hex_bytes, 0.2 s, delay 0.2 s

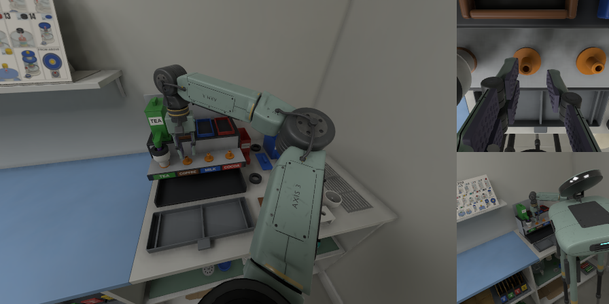R -152 346 448, 0 100 1, 98 0 20, 30. Base. Head 13 38. Camera 547, 0 62 79, 100 0 0

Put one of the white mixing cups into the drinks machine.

70AA7E8088037FB8BF5A5800800800800800
